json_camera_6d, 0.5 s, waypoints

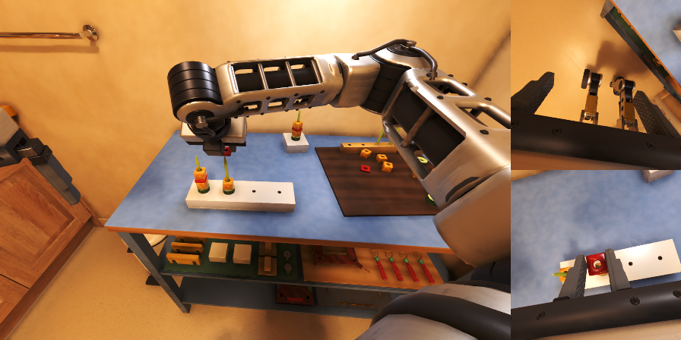R -70 -55 458, 3 20 98, 100 3 -4, 27. L -310 51 255, 0 76 65, 90 -29 34, 110. Camera 1258, 0 -76 -65
{"right": {"position": [-0.070, -0.055, 0.458], "rotation": [0.042, -0.979, 0.197, 0.999, 0.035, -0.038], "gripper": 0.027}, "left": {"position": [-0.310, 0.051, 0.255], "rotation": [-0.444, -0.583, 0.680, 0.896, -0.289, 0.337], "gripper": 0.110}}

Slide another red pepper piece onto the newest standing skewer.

{"right": {"position": [-0.073, -0.053, 0.457], "rotation": [0.043, -0.979, 0.198, 0.999, 0.037, -0.034], "gripper": 0.026}, "left": {"position": [-0.310, 0.051, 0.255], "rotation": [-0.444, -0.584, 0.680, 0.896, -0.289, 0.337], "gripper": 0.110}}
